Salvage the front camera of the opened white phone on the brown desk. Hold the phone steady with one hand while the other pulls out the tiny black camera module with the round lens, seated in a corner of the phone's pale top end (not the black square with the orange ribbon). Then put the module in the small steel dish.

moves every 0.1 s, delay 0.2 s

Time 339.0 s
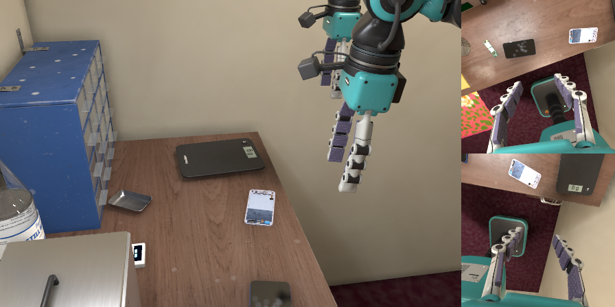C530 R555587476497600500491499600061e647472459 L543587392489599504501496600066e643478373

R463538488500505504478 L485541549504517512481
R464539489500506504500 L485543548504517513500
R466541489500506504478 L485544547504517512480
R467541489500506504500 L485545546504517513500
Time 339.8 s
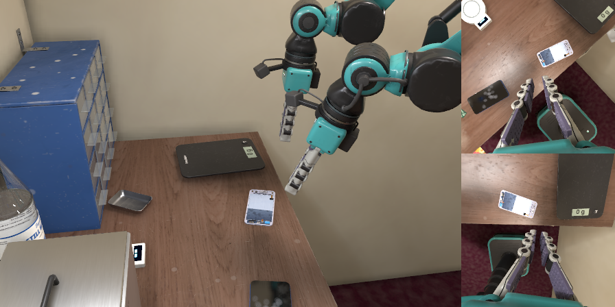C530 R531614469489599501504499600011e617485460 L532616424467592520540494592020e626490385

R474542491500505504500 L480542541504516512500
R478539493500505503500 L481537537503515511500
R481534494500504503500 L482531532503512509500
R486526495500503502500 L486522525502510507500
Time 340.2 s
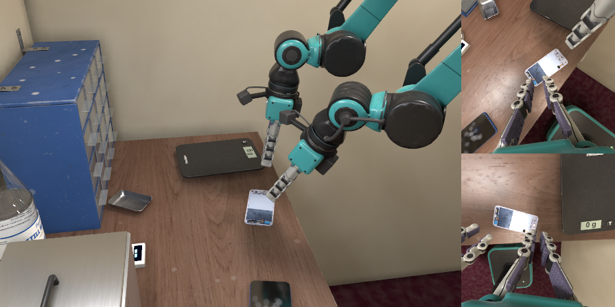C530 R522628466486599502510500599011e603495460 L525630437460586531556497583020e615503392

R491518496500502502500 L489515517502507505500
R496510497 L493508510
R498504498500501501500 L497503505501502502500
hold
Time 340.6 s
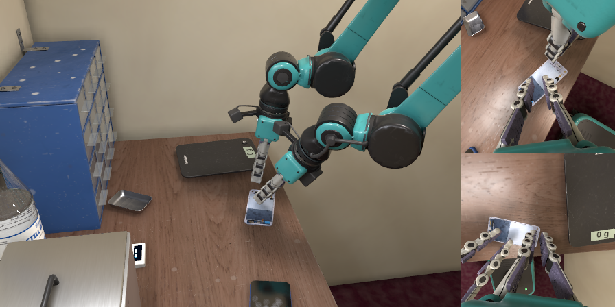C530 R517638465483599502513500599011e596503459 L520638446457582537565500576020e609513396

hold
R501498500
hold
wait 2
R502497499 L501497499
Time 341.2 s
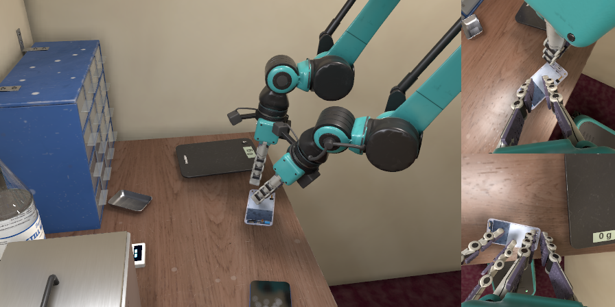C530 R516639464483599502514500599011e595505459 L520639447457582538566500575020e608515397

R502496499 L501496498
hold
hold
hold
hold
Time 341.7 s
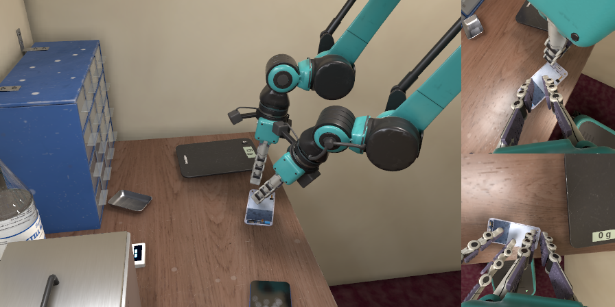C530 R517638464483599502514500599011e595504459 L520639446457582538566500575020e608514397

R500502499 L500502499
R499505498 L500506499
R498509497 L499509498
R497510497 L498510498
R498510498 L499509498
R499510499 L500508498
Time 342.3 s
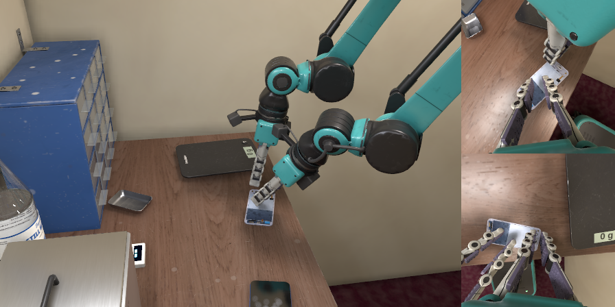C530 R516640464483599502514500599011e594506459 L519640446457582538566500575020e607516397

R501508499 L501507499
R501507499 L501505499
R501506499 L501503500
R501505499 L501501499
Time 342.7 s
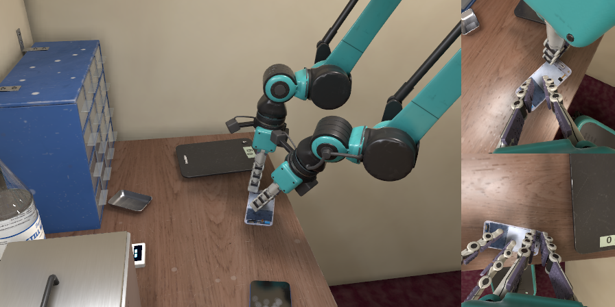C530 R515644464483599502514500599011e592509459 L519644446457582538566500575020e605519397

R501506499 L501501499
R501507500
R501507500
R500507500
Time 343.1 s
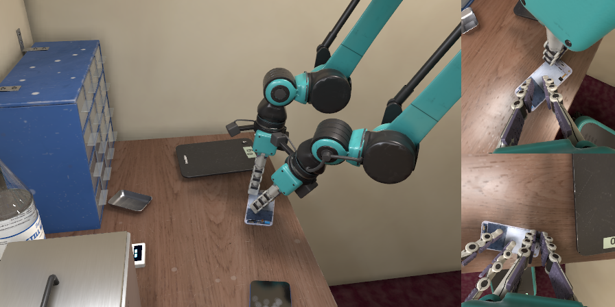C530 R515645464483598502514500599010e591510459 L519645446456581538566500575020e605519397

hold
R500507500501501500497 L500501500499500499500
R500506500501501500508
hold
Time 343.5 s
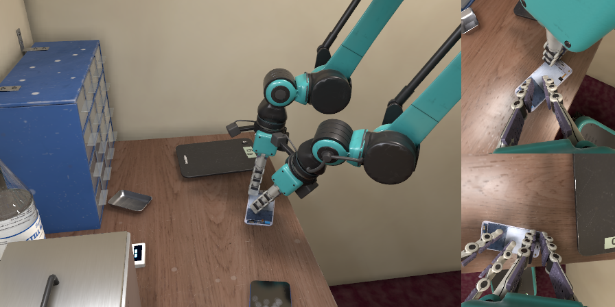C530 R516646463483598502514501599011e591510459 L519645446456581538566500575020e605520397

hold
hold
hold
hold
hold
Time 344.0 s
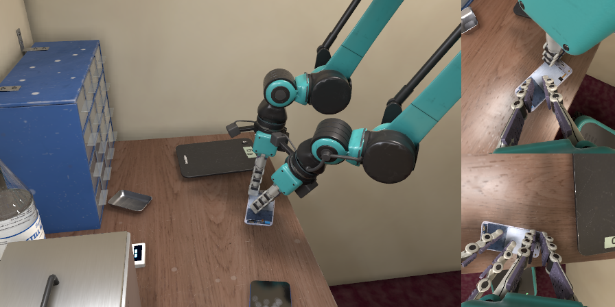C530 R516646463483598503515500599011e591511459 L519645446457582538566500575020e605520398

hold
R500508501
R500509501500500500490
R500510501
R500511500
R500512500
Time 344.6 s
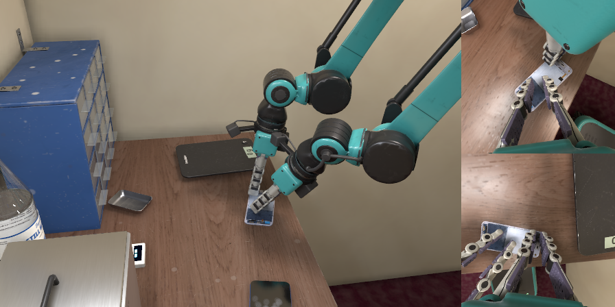C530 R516646463483598502515501599011e591511459 L519645446457582538566500575020e605520398

hold
R500511500
R500509500
R500506500
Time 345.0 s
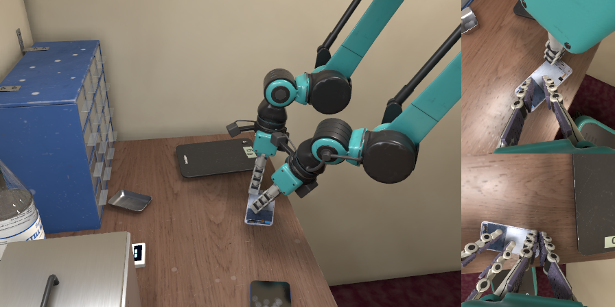C530 R516646464483598502515500599005e591511459 L519645446457582538566500575020e605520398

R500504499
R500502499
R500500499
R500498499
R500496499
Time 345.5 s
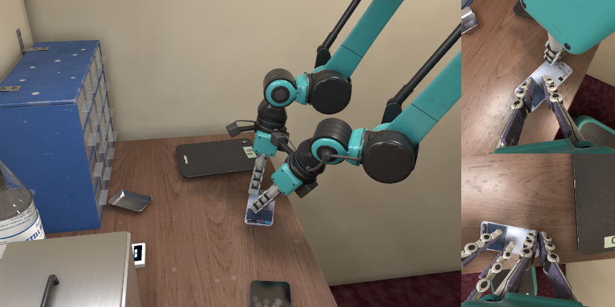C530 R516646464483599502515500599005e591511459 L519645446457582538566500575020e605520398

R500494499
R501492498 L501501500
R501488499
R501488499
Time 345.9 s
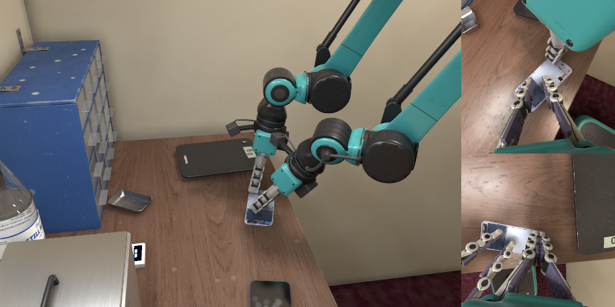C530 R515645464483599502515501599000e591510459 L519645446457582538566500575020e605519397

R501491500
hold
hold
L501498499500500500500
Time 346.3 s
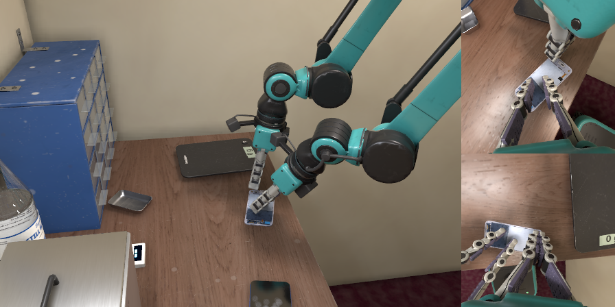C530 R516642463483599502515500599000e593508459 L519645446457582538566500575020e605519397

hold
hold
R501498499
hold
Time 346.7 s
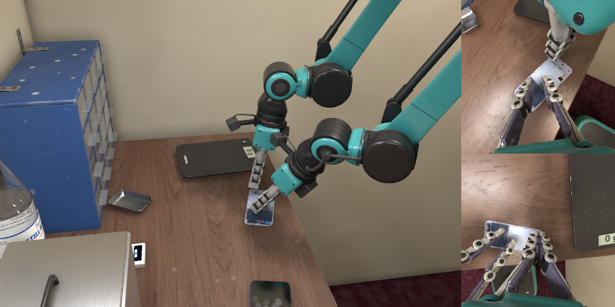C530 R516642464483599502515500599000e593507459 L519645446457582538566500575020e605519397

R501498499500500500510
R500495499 L501499500
R500491500
R500490500
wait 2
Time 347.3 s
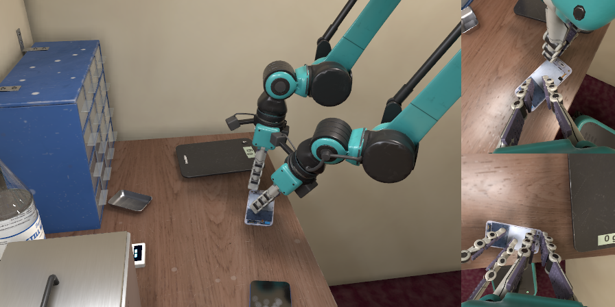C530 R515641463483599502515500599010e593507459 L519645446457582538566500575020e605519397

hold
hold
R499503499501499501500 L500500499
R498509499501498501500 L500501499
R498512499 L500502499
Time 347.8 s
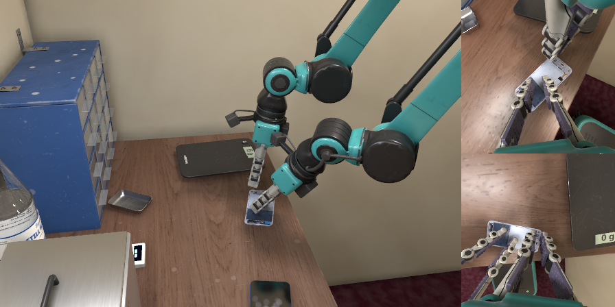C530 R515640464483599502515500599010e594506459 L519645446457582538566500575020e605519397

R499512500 L501503499
R500510500
R500508500
R500507499
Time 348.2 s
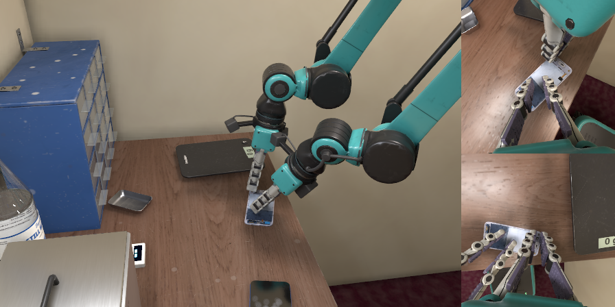C530 R515643464482598503513500599010e592509459 L519645446457582538566500575020e605519397

R501506499
R501507499 L500503500
R501509500
R501509500
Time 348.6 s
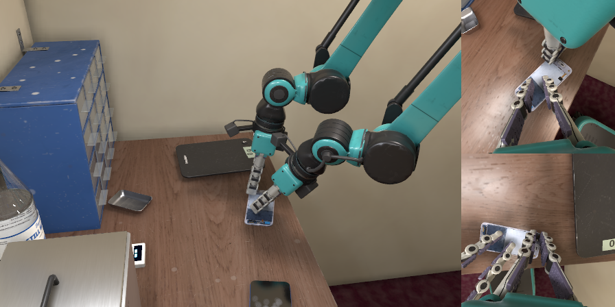C530 R514645464482598503513500599010e591510459 L519645446456581538566500575020e605519397

hold
hold
R501509500500500499495 L500503499
R501510500500500499495
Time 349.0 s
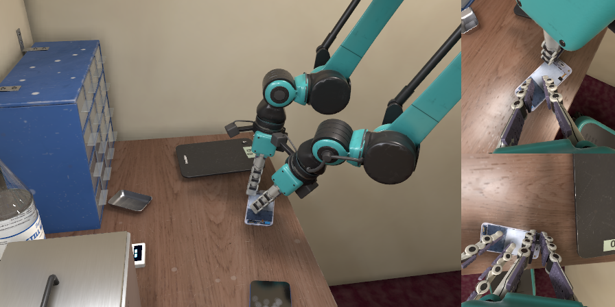C530 R514646463482598502513500599011e591511459 L519645446456581538566500575020e605520398

R501511500501499499494
R501512500
R501511500
R500509500501500500500
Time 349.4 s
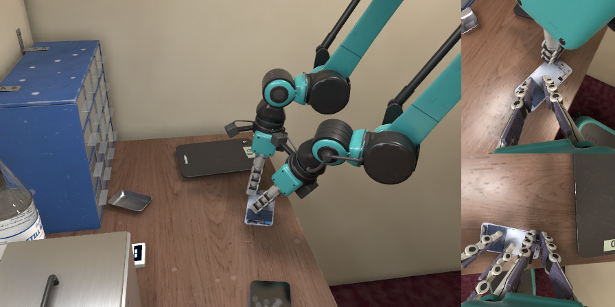C530 R515646463482598502513501599008e591511459 L519645446456581538566500575020e605520397

R500506500 L500503500
R500504500
R500501500
R500500499
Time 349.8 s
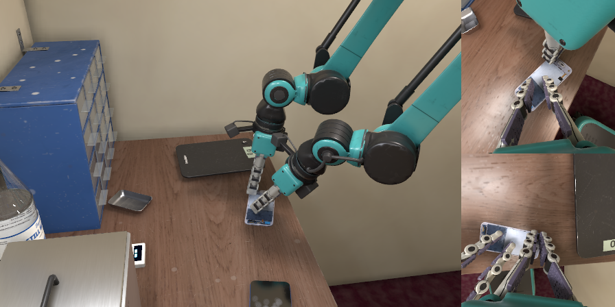C530 R515646463482598503513500599006e591511459 L519645446456581538566500575020e605520397

R500498499
R500496499500500500500
R500494500
R500491500
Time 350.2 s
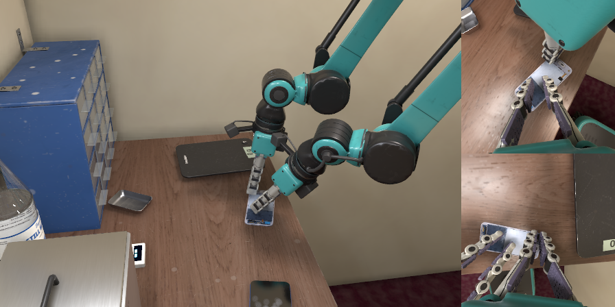C530 R515645463482598503513499599006e591511459 L519645446456582538566500575020e605520397

R501488499
R501486499
R501485499
R501485499
